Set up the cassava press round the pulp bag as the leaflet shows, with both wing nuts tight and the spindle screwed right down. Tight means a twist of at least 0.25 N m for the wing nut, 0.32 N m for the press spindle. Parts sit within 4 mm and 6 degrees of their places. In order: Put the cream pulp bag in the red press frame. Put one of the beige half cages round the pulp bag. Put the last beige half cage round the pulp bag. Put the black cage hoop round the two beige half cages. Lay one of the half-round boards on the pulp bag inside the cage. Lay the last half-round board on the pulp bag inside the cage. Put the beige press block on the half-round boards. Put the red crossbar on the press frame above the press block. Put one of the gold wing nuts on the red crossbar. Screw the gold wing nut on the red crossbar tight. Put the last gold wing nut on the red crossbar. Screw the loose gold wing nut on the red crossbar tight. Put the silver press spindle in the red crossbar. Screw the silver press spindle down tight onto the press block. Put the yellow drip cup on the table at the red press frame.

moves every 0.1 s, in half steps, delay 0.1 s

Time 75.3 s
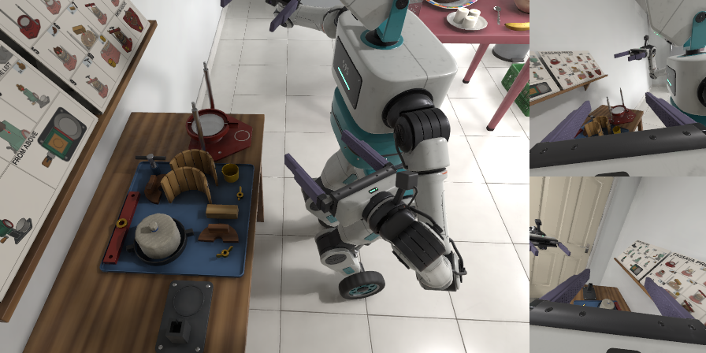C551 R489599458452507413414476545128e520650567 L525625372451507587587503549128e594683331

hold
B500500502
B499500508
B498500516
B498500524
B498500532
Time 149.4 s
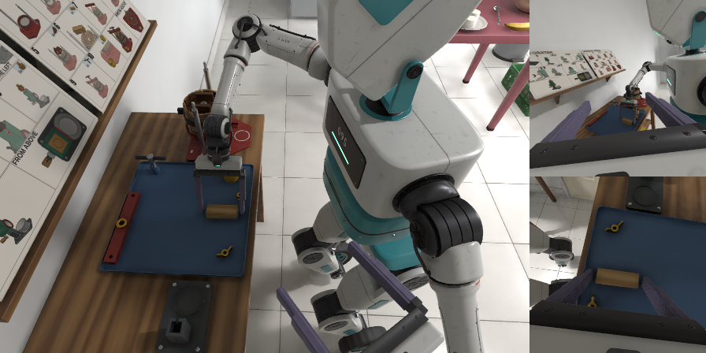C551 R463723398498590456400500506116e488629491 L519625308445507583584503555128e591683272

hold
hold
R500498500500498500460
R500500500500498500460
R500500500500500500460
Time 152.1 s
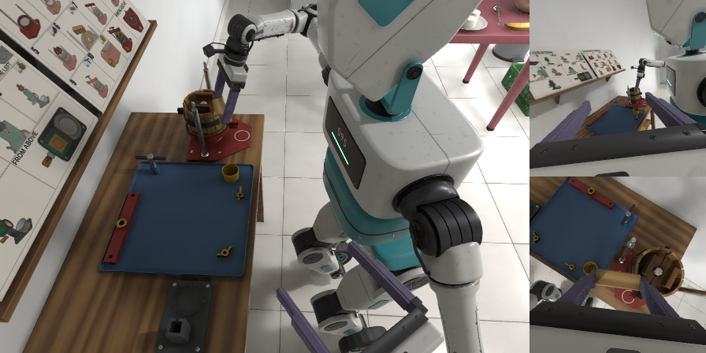C551 R461678466467594489470501595095e536636522 L519625308445507583584503555128e591683272

R427490594501546511500
R428500577500536513500
R442508553501524511500
R461514534501516509500
R480510516
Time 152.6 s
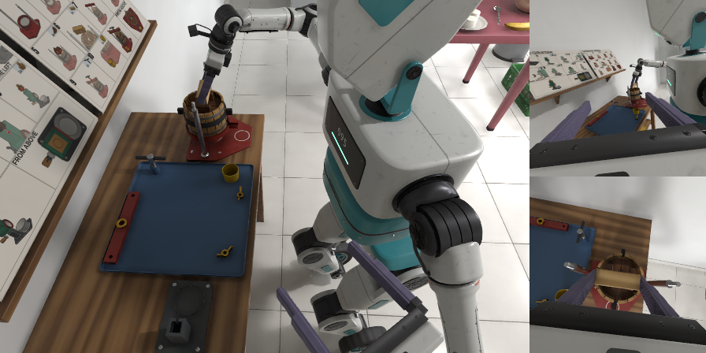C551 R445677486457590501504501600095e537636522 L519625308445507583584503555128e591683272

hold
hold
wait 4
R500504500
R500510500
R500518500
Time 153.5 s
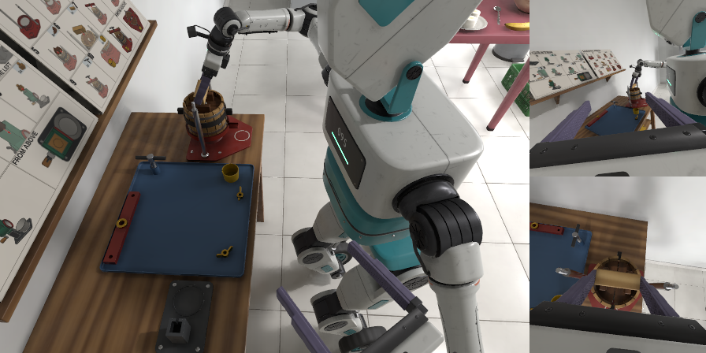C551 R443678488456590502505500600095e537636522 L519625308445507583584503555128e591683272

R500520500
R500514500
hold
hold
R500502500501500498519
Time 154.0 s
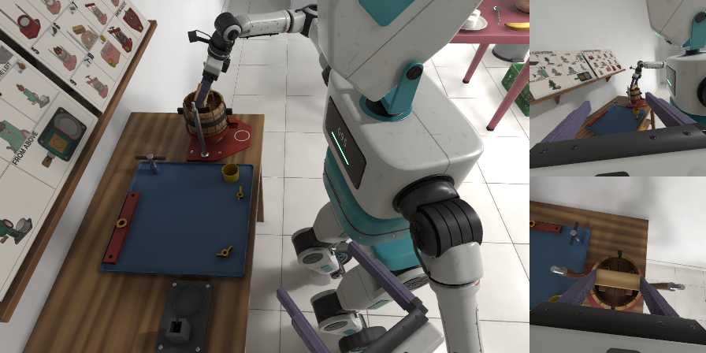C551 R443681488456590502505500600095e537637522 L519625308445507583584503555128e591683272

hold
R500502500500500500500
hold
R500496500
R503478499
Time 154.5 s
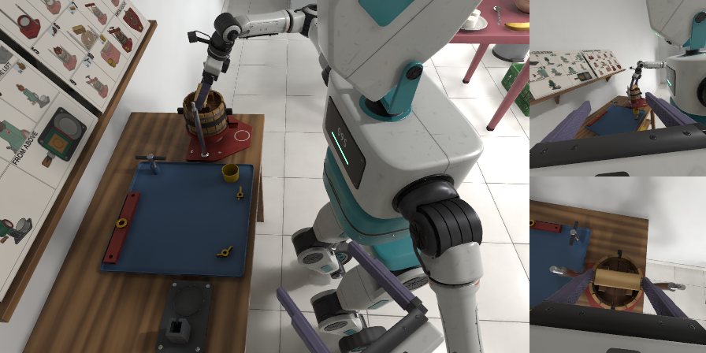C551 R443682488456590502505500600114e537636522 L519625308445507583584503555128e591684272

R503456499
R501430492
R494414479499500502500
R482424458
R470448439501500503500
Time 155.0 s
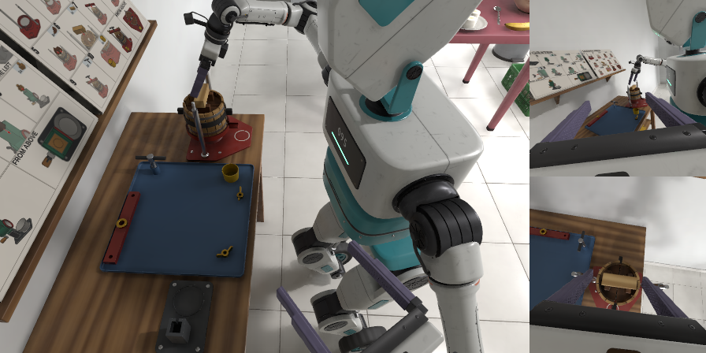C551 R443665484455589502505500600114e533633521 L519625308445507583584503555128e591684272

R456484422501500504500
R450514410500500506500e440450472
R449538405500500506500
R451548408500500506500
R452558410500498506500
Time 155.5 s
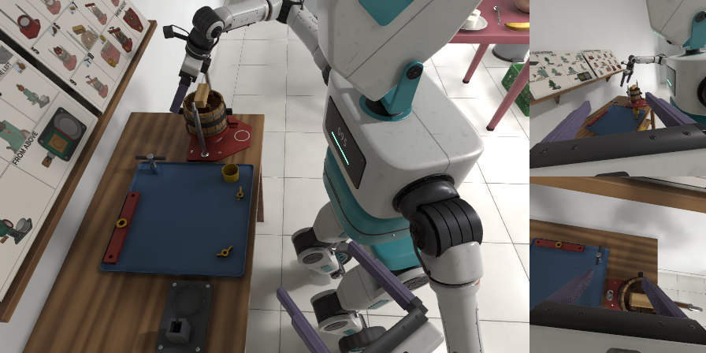C551 R430666461452588503506500600114e516620514 L519625308445507583584503555128e591683272

R452558410500498506500
R452558410498500506500
R450558410497500508500e430490432
R450558410499498508500e434494427
R452558410500498506500
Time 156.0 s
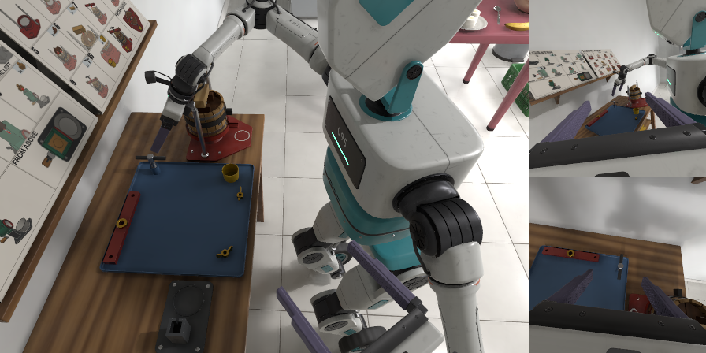C551 R417682437447585503506500600114e496615498 L519625308445507583584503555128e591683272

R452560410500500506500
R452558410499500508500
R451558412499498508500
R451558412
R449558412498500506500
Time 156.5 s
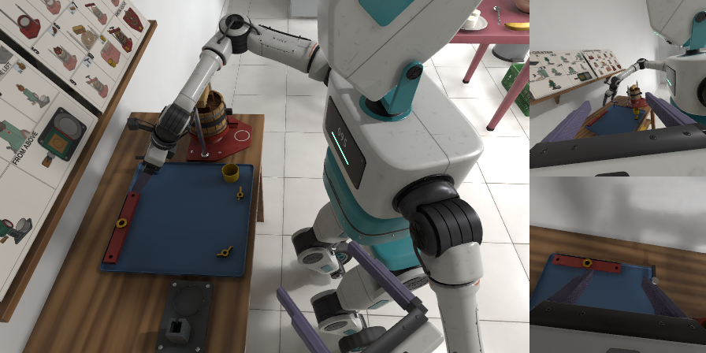C551 R404698413443582504505499600114e480620475 L519625308445507583584503555128e591683272

R451556412499500508500e474540401
R457552420499498508500e483536406
R461544432500498506500e491540419
R471532453
R480522470499500504500
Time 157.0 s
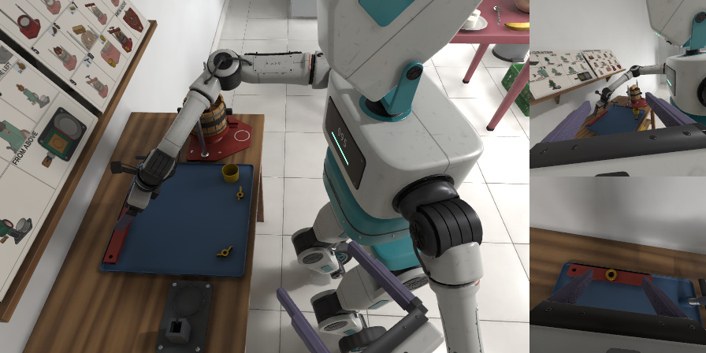C551 R392712391440580504505500600114e473631448 L519625308445507583584503555128e591683271

R488510485
hold
hold
hold
hold
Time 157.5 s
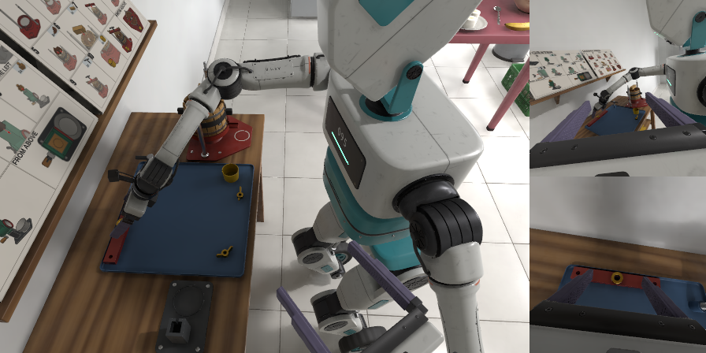C551 R390714388439579503505500600114e473634443 L519625308445507583584503555128e591683272

R491516501502500501460
R480532502502500501460
R478538501500500500460
R483530501
R492516499
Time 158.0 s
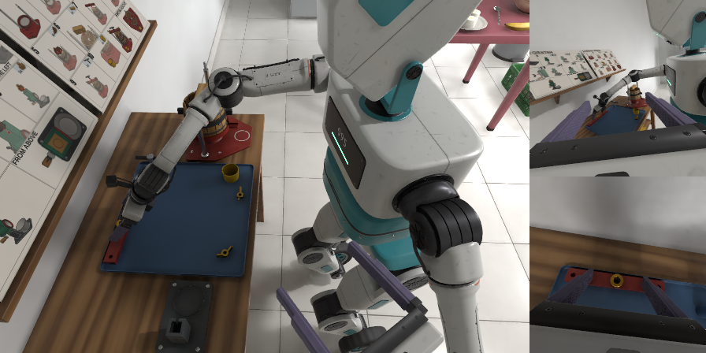C551 R387720389439579504506500600108e473638440 L519625308445507583584503555128e591683272

R497504501499500502460
R500500500499500502475
hold
hold
R500500500
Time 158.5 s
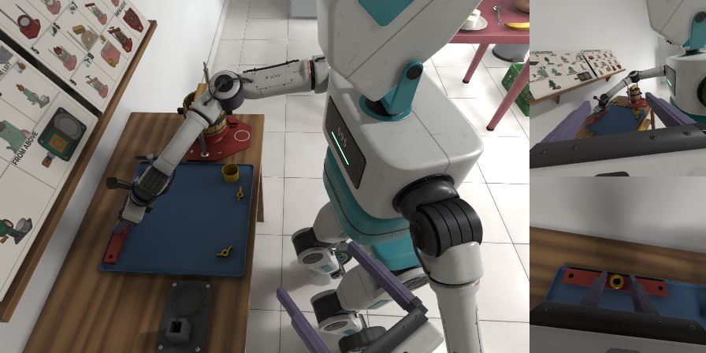C551 R386721389438578503505500600051e474640439 L519625308445507583584503555128e591683272

hold
hold
R500500500500500500460
R500500500500500500460
R500500500500500500460
hold
hold
R500500500500500500468
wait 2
R500490500
R502470501
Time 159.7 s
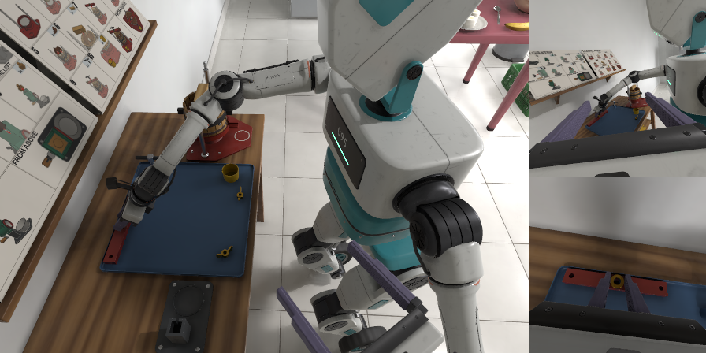C551 R386721389438579504506500600032e474640439 L519625308445507583584503555128e591683272

R508440509
R520420523
R537414542
R552418559e508428589
R559424570
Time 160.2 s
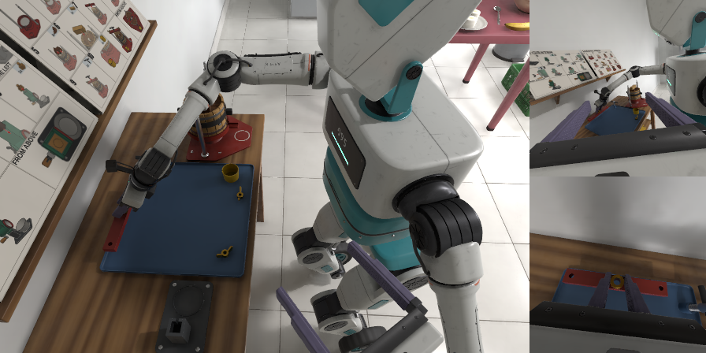C551 R391706393438578503505500600032e473629450 L519625308445507583584503555128e591683272

R562428573
R562428573
R560426575
R557426576
R557426576
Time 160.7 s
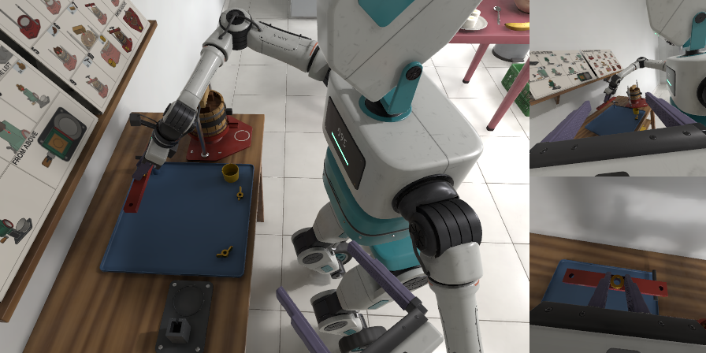C551 R407687413438578503505500600032e481615476 L519625308445507583584503555128e591684271

R555424575e560472581
R553424575
R553424576
R549424580
R550432584
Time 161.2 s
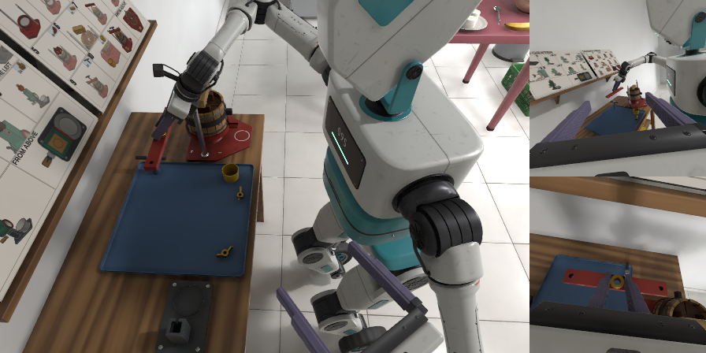C551 R422667433438578503505500600032e498610498 L519625308445507583584503555128e591684272

R553446589
R554464596
R554482602
R553492606
R550496609
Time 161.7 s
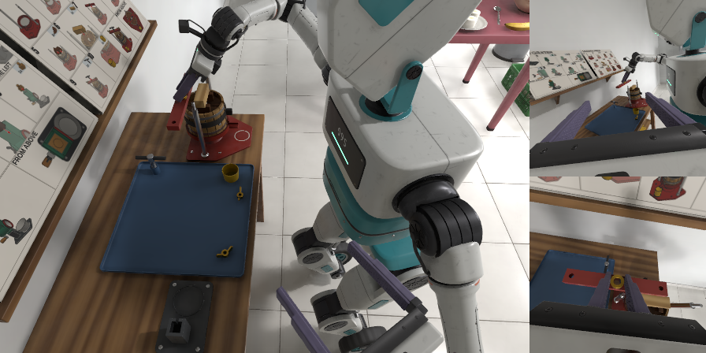C551 R437655458438578503505500600032e520621516 L519625308445507583584503555128e591684272

R544500603
R537504592
R528508575e551558504
R519512551e535546501
R508512528
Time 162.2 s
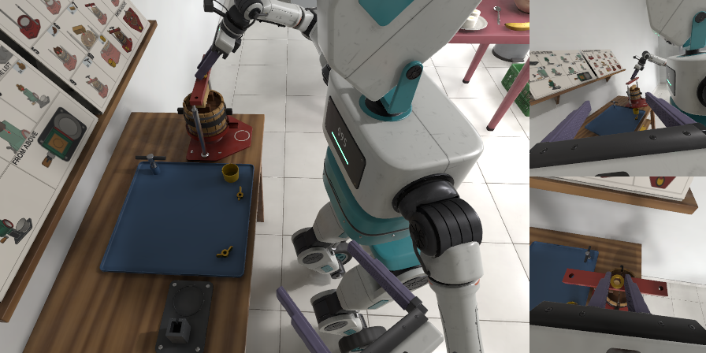C551 R448656484438579503505500600032e540641522 L519625308445507583584503555128e591683272

R503506511
R501498503
hold
hold
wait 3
R487500500
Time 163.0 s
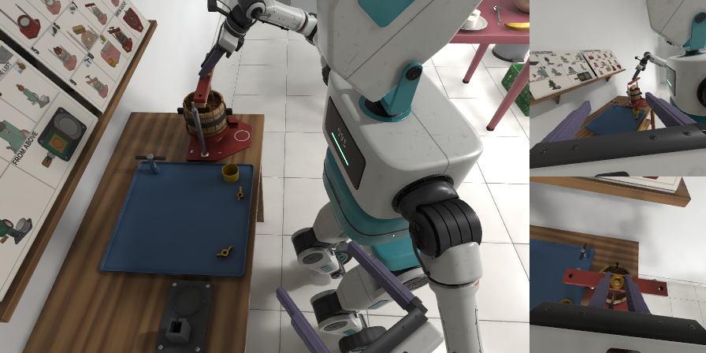C551 R449658487438579503505500600032e543644522 L519625308445507583584503555128e591684271

R472502501
R468502500
R475502500
R487504500
R496506501
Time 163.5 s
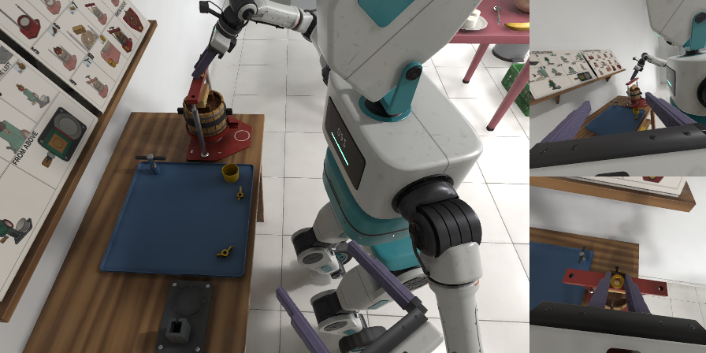C551 R443659487438579503505500600032e540640522 L519625308445507583584503555128e591684271

R500514500
R502522501
R502528501
R500526500
R501518498
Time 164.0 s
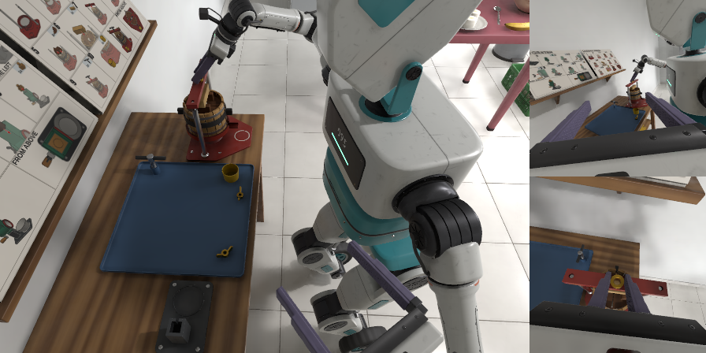C551 R443664488438579503505500600032e542642522 L519625308445507583584503555128e591684271

R503512499
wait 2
R500500500
hold
R500502500500500500514
hold
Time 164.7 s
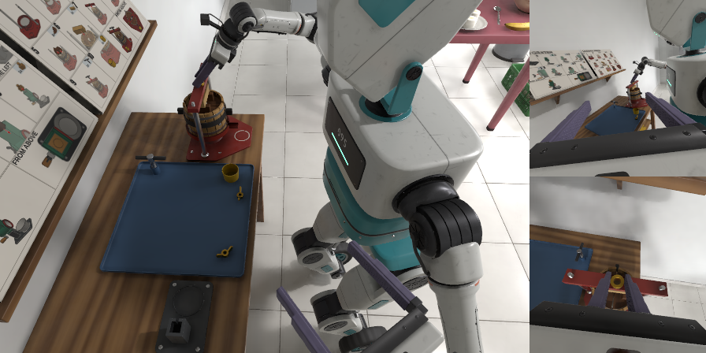C551 R443667487438578503505500600032e543642522 L519625308445507583584503555128e591684271

hold
hold
R500496500
R500478500
R499460496500498500500
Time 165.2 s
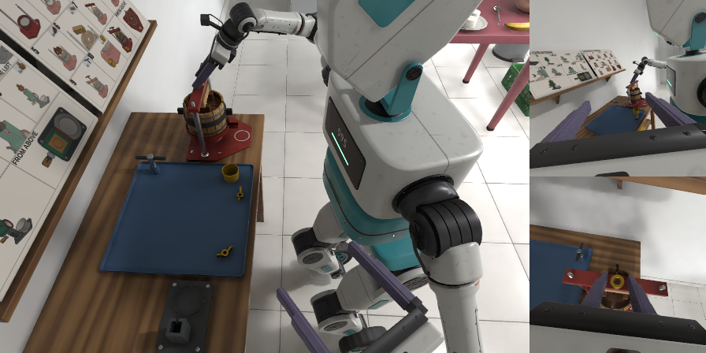C551 R443667487438578503505500600046e543643522 L519625308445507583584503555128e591684271

R504452487501492496500
R511454472500484494500
R522478446500470487500
R534504423503456480500
R544524405506444475500
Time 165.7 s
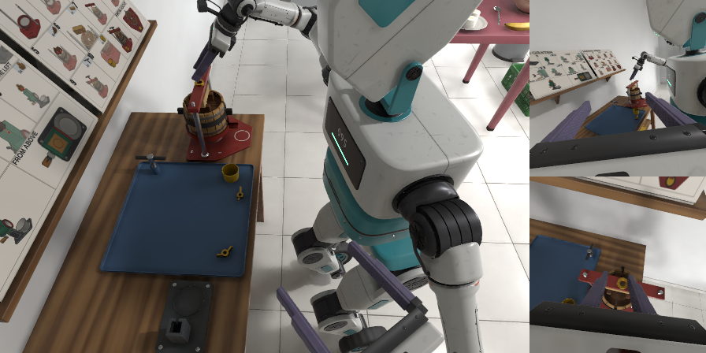C551 R445657481442581496492500600046e538638522 L519625308445507583584503555128e591684271

R550534394509438473500
R550542394511436474500
R548550400512438477500
R544566411513446481500e454460480
R540582425511452485500e454464479
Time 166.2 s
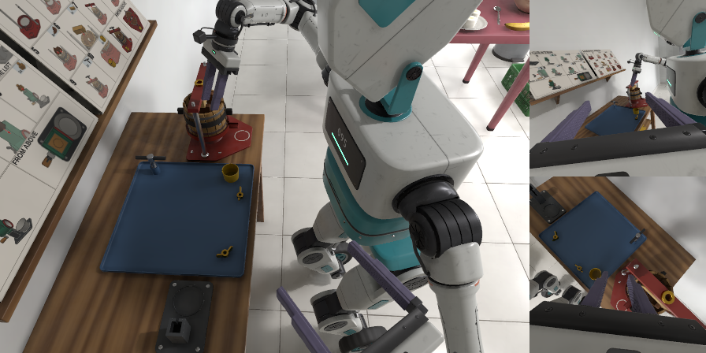C551 R458667453471593479440499580046e526628519 L519625308445507583584503555128e591684271

R535588434513456487500e449468475
R534594435515458488500e437472467
R532592437514458490500e428474455
R531592439513458492500e423478445
R528592440515458494500e417486432
